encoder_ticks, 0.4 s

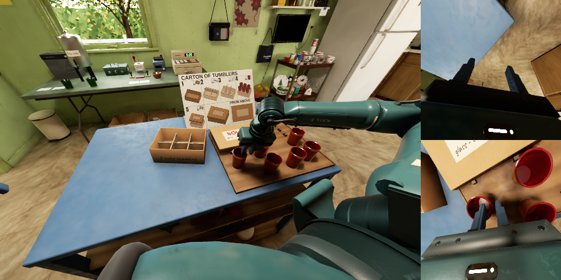R joints 112 82 -118 129 -105 75 73, 385 -342 89, 27 -4 -96, -40 -91 -7, 21. L joints 103 72 -88 114 -91 90 -123, 445 328 198, 27 0 -96, -24 97 -7, 68. Torso joints 336. Base. Head -27 40. Camera 105 -39 473, 68 -35 -65, -45 -89 0
3319,2983,709,3514,855,2897,2876,21,3217,2864,1046,3350,1013,3067,654,68,336,0,0,2048,1741,2505

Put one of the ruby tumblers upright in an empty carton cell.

3305,2981,702,3513,840,2882,2881,0,3217,2864,1046,3350,1013,3067,654,68,336,0,0,2048,1742,2505
